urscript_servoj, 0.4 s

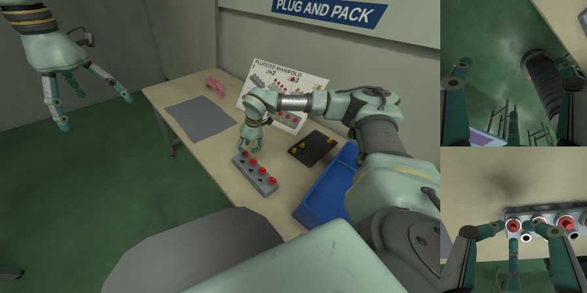R joints 86 53 -97 106 -128 97 46, 484 -298 87, 5 -3 -100, -93 36 -6, 33, tips 0 -25 146, 21 13 146, -21 12 146. L joints 121 27 -99 81 -107 124 -80, 521 155 385, 0 0 -100, 0 -100 0, 142, tips 0 82 147, 71 -41 147, -71 -41 147. Torso joints 389. Base. Head -20 48. Camera 101 -27 601, 62 -23 -75, -34 -94 0
servoj([1.4973, 0.9337, -1.6880, 1.8583, -2.2408, 1.6909, 0.8014]) # right
rq_move(196) # right
set_thumb([0.000, -0.025, 0.146]) # right
set_index([0.021, 0.013, 0.146]) # right
set_middle([-0.021, 0.012, 0.146]) # right
servoj([2.1113, 0.4796, -1.7235, 1.4157, -1.8712, 2.1659, -1.3880]) # left
rq_move(0) # left
set_thumb([0.000, 0.082, 0.147]) # left
set_index([0.071, -0.041, 0.147]) # left
set_middle([-0.071, -0.041, 0.147]) # left
set_torso([0.389])
set_base([0.000, 0.000, 0.0000])
set_head([-0.3482, 0.8384])

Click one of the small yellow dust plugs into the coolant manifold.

servoj([1.5280, 1.1120, -1.7018, 1.7989, -2.1745, 1.6814, 0.5438]) # right
rq_move(177) # right
set_thumb([0.000, -0.030, 0.146]) # right
set_index([0.026, 0.015, 0.147]) # right
set_middle([-0.026, 0.015, 0.146]) # right
set_base([0.000, 0.000, 0.0005])
